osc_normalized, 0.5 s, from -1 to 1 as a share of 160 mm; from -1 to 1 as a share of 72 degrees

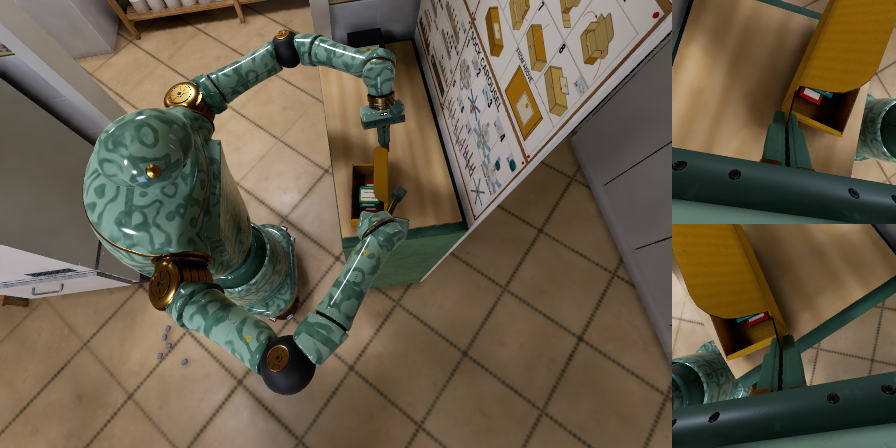R 577 -112 123, 18 46 -87, 93 -37 0, 1. L 614 106 124, 4 -50 -87, -100 -4 -2, 1. Base. Camera 469 -402 911, -2 35 -93, 99 -12 -7

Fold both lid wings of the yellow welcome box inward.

[-0.064, 0.089, -0.009, 0.008, -0.041, -0.514, 0.94, -0.164, -0.043, -0.006, -0.031, -0.034, 0.599, 0.94, 0.000, 0.000, 0.000]
